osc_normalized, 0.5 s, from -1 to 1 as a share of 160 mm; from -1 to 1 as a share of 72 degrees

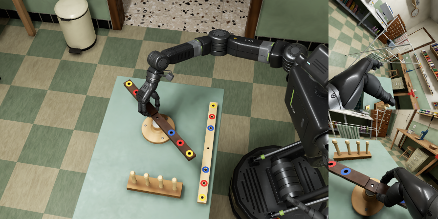R 645 -190 106, -17 31 -93, 88 48 0, 29, tips 16 24 124, 22 69 125, 7 68 125, -10 43 56, -22 42 51. L 330 420 377, 88 -46 -6, -42 -84 34, 96, tips 15 12 123, 21 -106 124, 4 -106 125, -13 -107 122, -28 -104 102. Base. Camera 686 693 1464, -6 -54 -84, -99 16 -4

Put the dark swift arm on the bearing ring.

[-0.005, -0.003, -0.015, 0.000, -0.004, 0.002, 0.70, 0.000, 0.000, 0.000, 0.000, 0.000, 0.000, 0.000, 0.000, 0.000, 0.000, 0.000, 0.000, 0.000, 0.000, 0.000, 0.002, 0.002, -0.001, 0.000, 0.000, 0.000, -1.00, 0.000, 0.000, 0.000, 0.000, 0.000, 0.000, 0.000, 0.000, 0.000, 0.000, 0.000, 0.000, 0.000, 0.000, 0.000, 0.000, 0.000, 0.000]
